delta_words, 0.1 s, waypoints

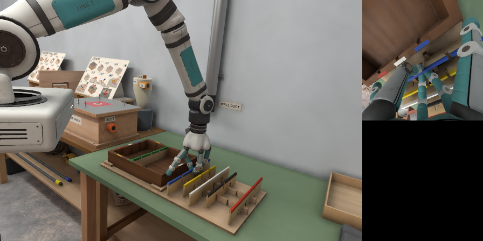R 82 397 821, 0 100 0, 80 0 -60, 2, tips 0 -9 146, 107 -34 135, 5 7 147, -6 7 146, -107 -34 134. Camera 456, 2 25 97, 100 -8 0

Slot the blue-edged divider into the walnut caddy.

R up 17 away 1 open 16t500526480i494502505m484478480r515481482l506502505
